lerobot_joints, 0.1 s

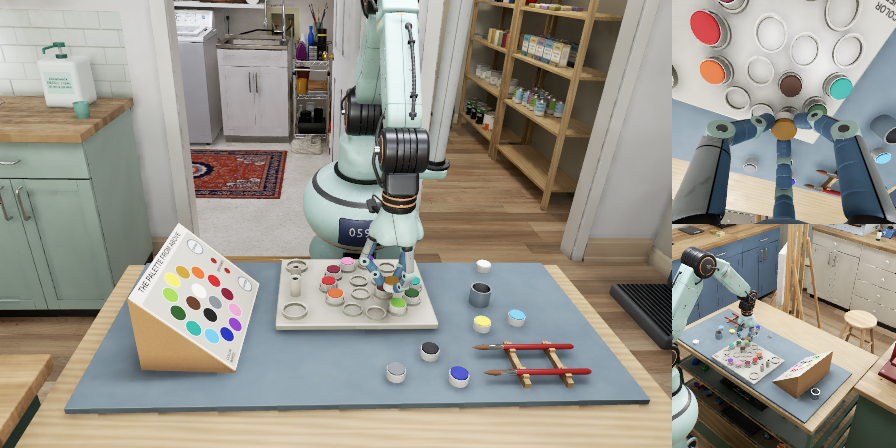R joints 1 25 107 1 41 -83, 463 -5 90, 0 1 -100, 15 99 1, 25, tips 0 -20 145, 19 10 145, -18 10 146. Torso joints 285. Base. Camera 1213 -171 591, -89 7 -45, 6 100 3
{"j1.pos": 0.8, "j2.pos": 24.9, "j3.pos": 107.2, "j4.pos": 0.8, "j5.pos": 40.7, "j6.pos": -82.9, "grip.pos": 18, "thumb_x.pos": 0.0, "thumb_y.pos": -20.4, "thumb_z.pos": 145.4, "index_x.pos": 18.5, "index_y.pos": 10.4, "index_z.pos": 145.3, "middle_x.pos": -17.7, "middle_y.pos": 10.0, "middle_z.pos": 145.5, "t1.pos": 285.4, "forward.pos": 0.0, "left.pos": 0.0, "turn_left.pos": 0.0}

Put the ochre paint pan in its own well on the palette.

{"j1.pos": 6.1, "j2.pos": 26.6, "j3.pos": 105.4, "j4.pos": 1.0, "j5.pos": 40.7, "j6.pos": -93.2, "grip.pos": 7, "thumb_x.pos": 0.0, "thumb_y.pos": -10.6, "thumb_z.pos": 141.1, "index_x.pos": 3.5, "index_y.pos": 3.4, "index_z.pos": 138.3, "middle_x.pos": -2.7, "middle_y.pos": 3.0, "middle_z.pos": 138.5, "t1.pos": 285.4, "forward.pos": -0.1, "left.pos": -0.2, "turn_left.pos": 0.0}
